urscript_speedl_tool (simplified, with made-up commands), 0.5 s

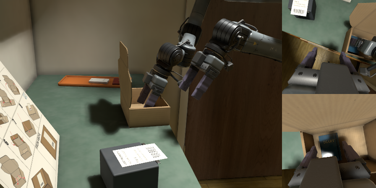R 20 386 986, -43 90 -9, -20 0 98, 86. L 161 280 848, -50 85 -17, -32 1 95, 77. Base. Camera 1242, 1 33 94, 100 -2 0

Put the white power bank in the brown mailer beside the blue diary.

right: speedl(in_tool([0.049, 0.122, -0.114, -0.03, -0.03, 0.06]), a=5)
right: rq_move(22)
left: speedl(in_tool([0.000, 0.000, 0.000, 0.00, 0.00, 0.00]), a=5)
left: rq_move(47)
set_base([0.000, 0.000, 0.000])
